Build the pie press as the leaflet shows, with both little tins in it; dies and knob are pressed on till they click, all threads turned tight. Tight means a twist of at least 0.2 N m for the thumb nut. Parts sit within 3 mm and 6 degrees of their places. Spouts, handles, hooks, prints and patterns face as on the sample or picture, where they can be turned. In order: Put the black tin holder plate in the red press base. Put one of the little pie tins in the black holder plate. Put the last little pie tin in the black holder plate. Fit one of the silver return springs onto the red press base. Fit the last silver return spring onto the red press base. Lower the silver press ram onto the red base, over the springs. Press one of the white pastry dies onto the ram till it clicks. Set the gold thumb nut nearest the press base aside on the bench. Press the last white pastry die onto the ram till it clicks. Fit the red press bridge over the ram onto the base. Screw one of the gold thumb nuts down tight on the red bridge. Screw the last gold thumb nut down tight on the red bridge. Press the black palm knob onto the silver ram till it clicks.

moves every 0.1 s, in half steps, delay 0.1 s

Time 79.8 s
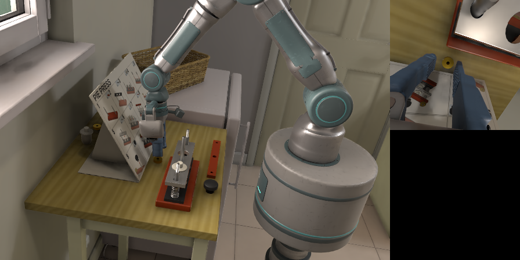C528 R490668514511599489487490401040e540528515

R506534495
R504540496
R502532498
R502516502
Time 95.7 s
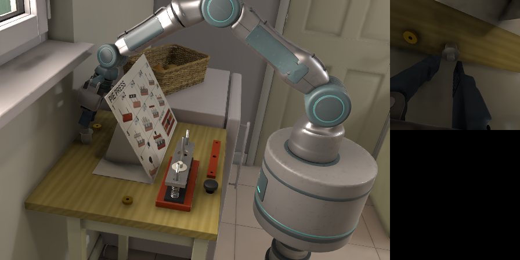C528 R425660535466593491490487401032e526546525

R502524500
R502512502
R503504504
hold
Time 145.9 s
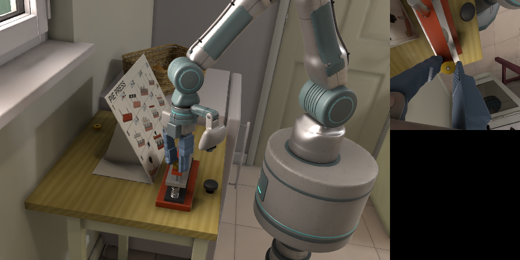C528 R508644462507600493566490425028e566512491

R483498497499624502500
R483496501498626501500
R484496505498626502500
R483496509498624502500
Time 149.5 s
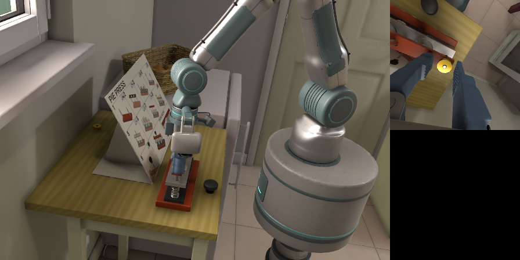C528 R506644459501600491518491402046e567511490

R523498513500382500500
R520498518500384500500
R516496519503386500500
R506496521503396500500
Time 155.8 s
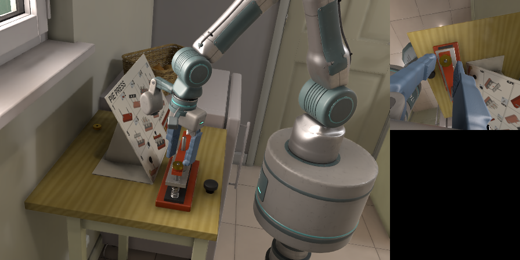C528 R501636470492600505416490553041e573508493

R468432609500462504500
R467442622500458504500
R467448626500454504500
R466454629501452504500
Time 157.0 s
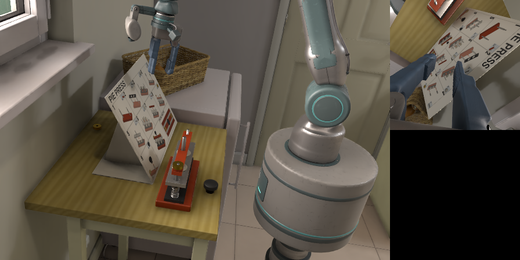C528 R478607541489599493409487462041e571509520

R438472619504450505500
R434478617504450505500
R433486615505448507500
R430502613503448508500
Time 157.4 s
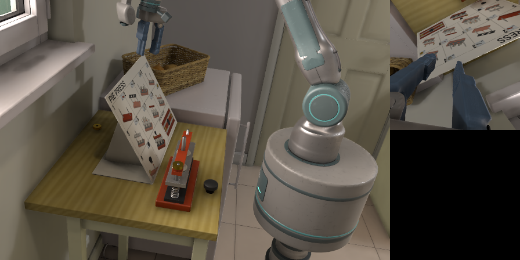C528 R465601566489599490428486432041e557519532

R430522608502448511500
R439554597499448513500
R450584582498450513500
R460606561497456512500
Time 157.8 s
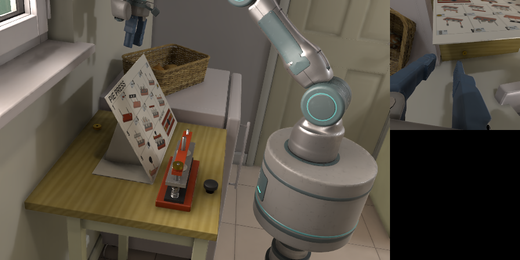C528 R451606588487598486459482411041e542538548

R464614541496460512500
R466612518497464511500
R467606501498470511500
R469594478501474508500
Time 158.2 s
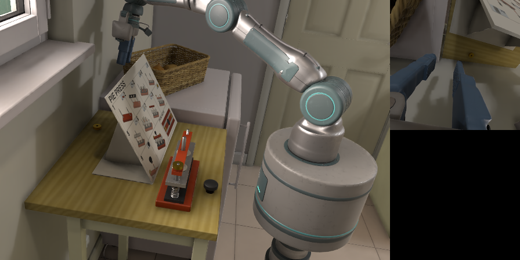C528 R443628599485596478488476404041e532561559

R471586462502478504500
R474578445504480502500
R478576434506484500500
R483572413508484498500
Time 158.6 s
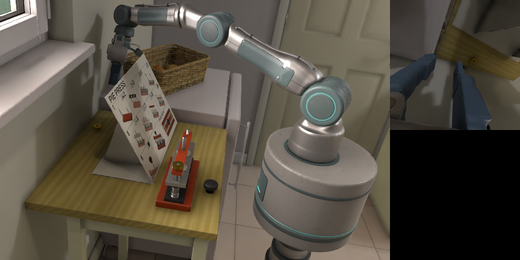C528 R437647592486596476505477403041e527572558

R486572399508482498500
R488558390510476503500
R491540394511474509500
R491526411510472512500
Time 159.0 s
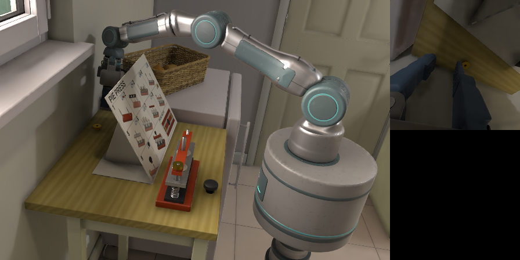C528 R433662574489597480519482403041e523568548

R491520432507474512500
R491524460505482510500
R494524479502490507500
R498514493501496503500
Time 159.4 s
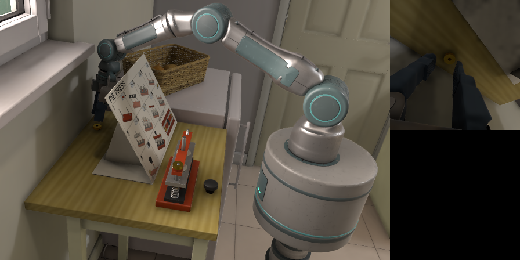C528 R431668559485597484536490407041e522562540

hold
hold
hold
hold
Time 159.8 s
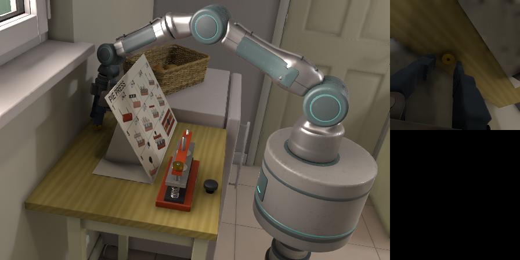C528 R430670558484597484538491408041e521563540

hold
R503498497
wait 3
R501508498501500496500
R503522499503500493500
R503532497504500489500
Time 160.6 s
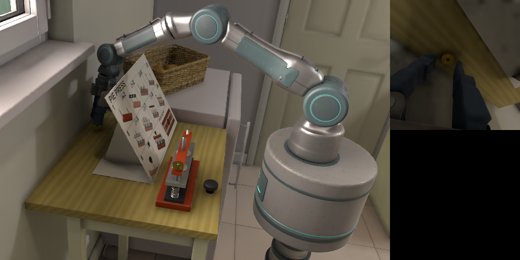C528 R430670558485598484538491408041e521564540

R503526497504500491500
R502516501502500494500
R500504504
hold
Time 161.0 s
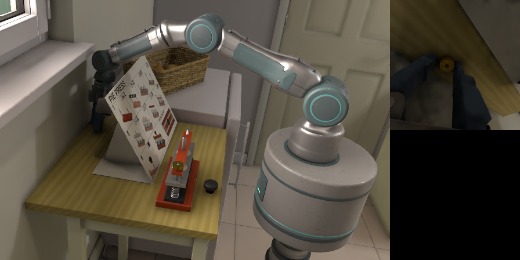C528 R431676558491599486537490408041e518571539

hold
hold
R503498499500500500478
hold
hold
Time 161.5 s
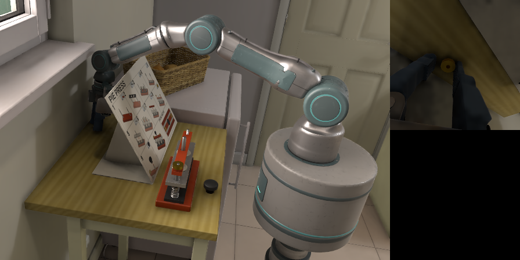C528 R430676559491599486537490408040e518571540

hold
hold
hold
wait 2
R507476505500502500500
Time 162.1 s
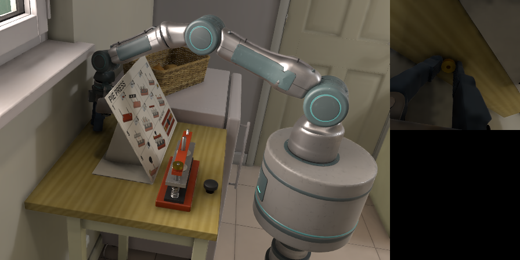C528 R430676559491599486537490408028e518572540

R511458515498506499500
R519444544494518498500
R526448572492530493500
R521442596490532492500
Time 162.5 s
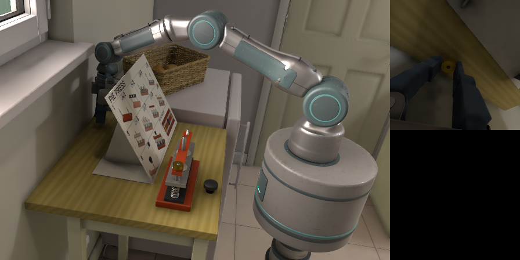C528 R433669565491598485529488405028e520568542

R513434599491526494500
R507418587
R506402566500500502500
R511384538505484507500
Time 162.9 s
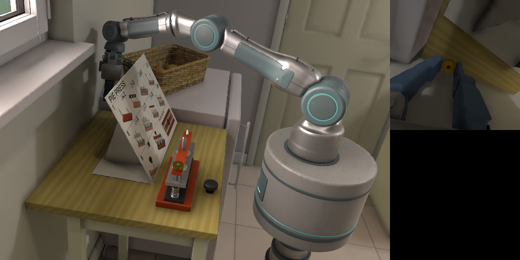C528 R435655584492598481514482403028e523573552

R518372517507472509500
R528366489511456508500
R541368469513442505500
R551376448516430503500
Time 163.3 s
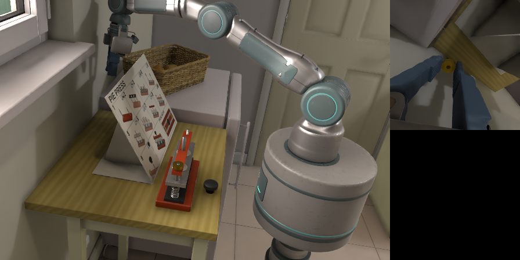C528 R438630587491598484538488408028e527562553

R558384434517424501500
R564400430517420499500
R571416427517418496500
R582442427516416494500
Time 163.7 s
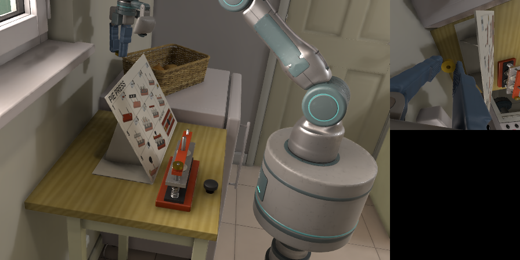C528 R450608574496600492580498440028e538538541

R591464423516416492500
R600490421513418490500
R604512418511418489500
R604534415506418487500
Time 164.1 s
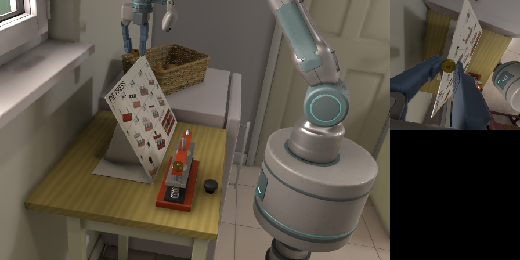C528 R468602559503600501600497494028e553520528

R602546412502416486500
R599554410498418486500
R596556408496418486500
R594556409493420487500
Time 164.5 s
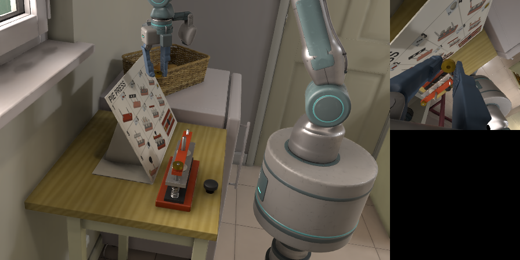C528 R489612541509599507585489551028e567510518

R590554412489424487500
R579550420490432488500
R567548431490442490500
R551548445491454494500
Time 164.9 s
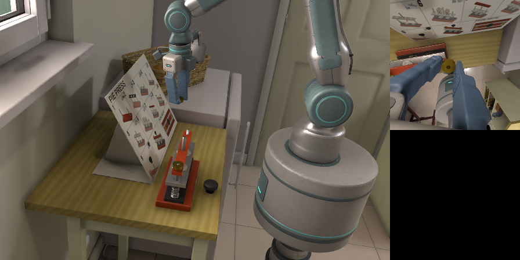C528 R506623524514599507548487587028e575506512

R539548461493466495500
R523542476497480497500
R513534487497490499500
R505518496
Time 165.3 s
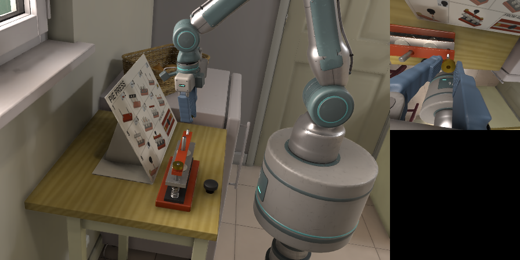C528 R512633517516599506527489596028e575506509

hold
R502498501
hold
R502500499
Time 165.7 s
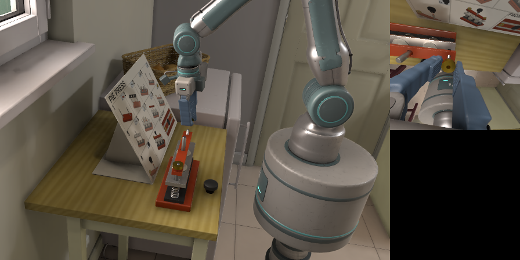C528 R513635517516599506527490596028e573507509

R502508499
R504518501
R504522501
R502522499
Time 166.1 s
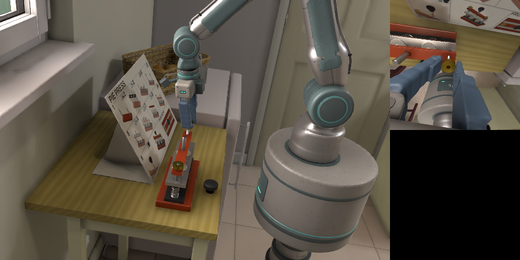C528 R513638517516599506527490596028e572507510

R502520499
R502518499
R502514499
R502510499
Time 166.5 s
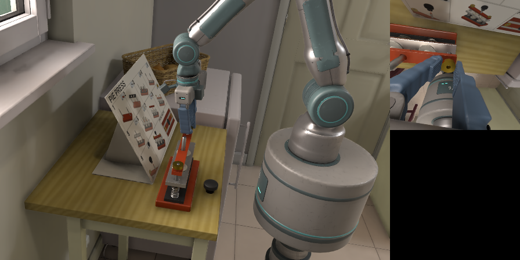C528 R513642517516599506527490596028e569509510

hold
hold
R502502501500500500514
hold
hold
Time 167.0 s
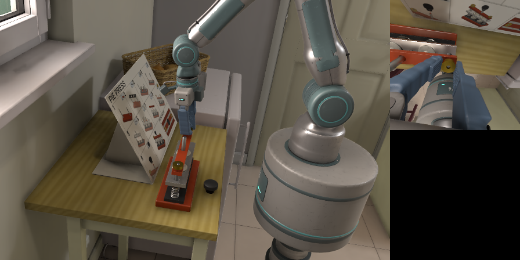C528 R513643517516599506527490596028e568509510

hold
hold
R503498503
R504498505501500502500
R501498504504500515500
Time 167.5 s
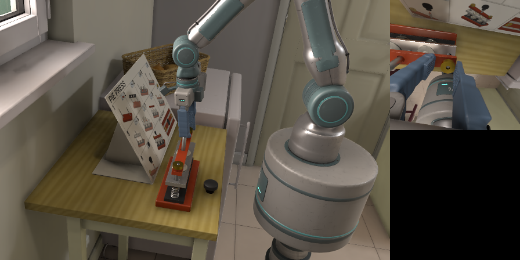C528 R513643517516599506527490596042e568509510

R498498501508500527500
R499496496504500522500
R498496492
R496498495501500502500
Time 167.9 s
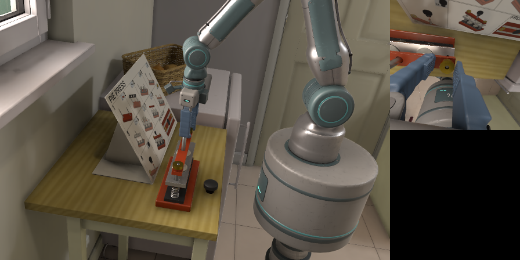C528 R513643517503600509528490595042e573507509

hold
hold
R501500498500500500477
hold
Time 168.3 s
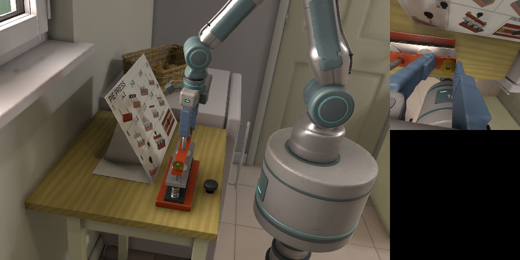C528 R512643517502600510528490595042e573507509

hold
hold
hold
hold
